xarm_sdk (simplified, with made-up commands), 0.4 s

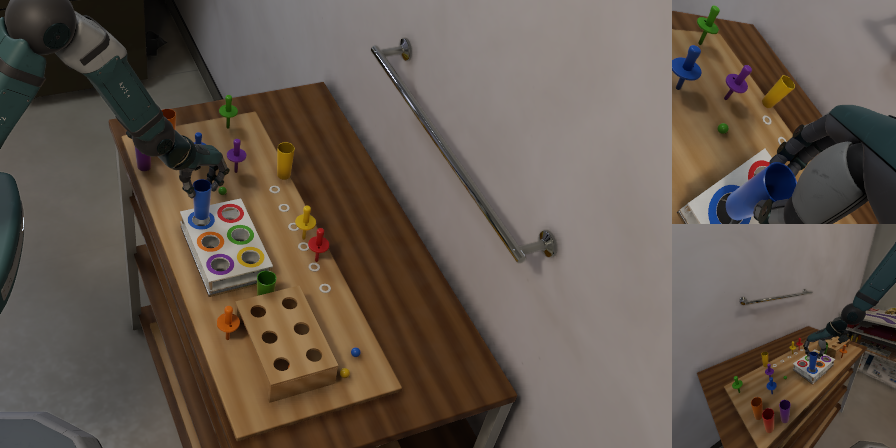R 459 310 957, 0 0 -100, 81 59 0, 30, tips 15 24 124, 24 70 125, 6 70 125. Base. Camera 488 -1052 2302, 13 68 -72, 99 -7 10
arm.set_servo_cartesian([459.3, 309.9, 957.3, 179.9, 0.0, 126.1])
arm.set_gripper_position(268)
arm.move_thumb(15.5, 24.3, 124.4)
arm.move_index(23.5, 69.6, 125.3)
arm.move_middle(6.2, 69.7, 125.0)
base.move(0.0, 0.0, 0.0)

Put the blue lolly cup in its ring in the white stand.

arm.set_servo_cartesian([458.3, 309.1, 929.3, 179.9, -0.1, 126.2])
arm.set_gripper_position(136)
arm.move_thumb(16.3, 34.1, 122.4)
arm.move_index(22.9, 65.0, 124.3)
arm.move_middle(6.2, 65.1, 123.4)
